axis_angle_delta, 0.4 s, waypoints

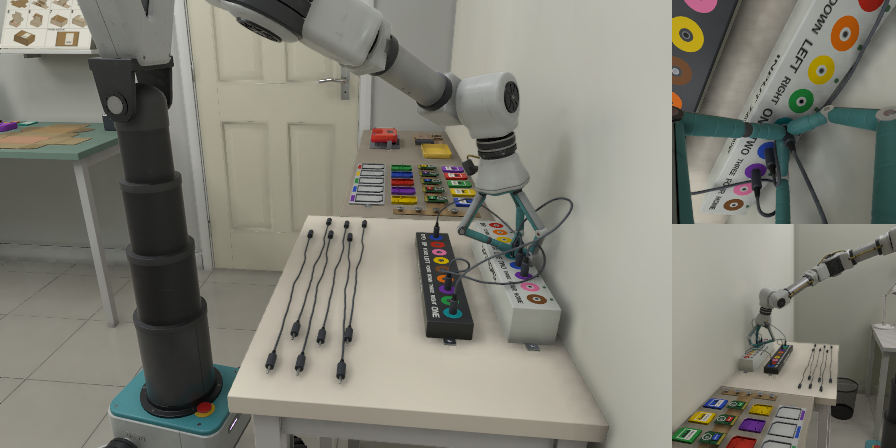R 724 -14 47, 26 4 -97, 95 15 26, 6, tips 0 -5 163, 10 5 166, -11 5 167. Base. Camera 611 -817 426, -23 90 -38, 97 25 0

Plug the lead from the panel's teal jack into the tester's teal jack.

position: 0.0 0.0 0.2; rotation: -0.22 0.98 0.00 2.8; gripper: 1.4; thumb: 0.0 -1.1 0.4; index: 0.3 0.2 0.1; middle: -0.2 0.3 0.1
base: 0.0 0.0 0.0
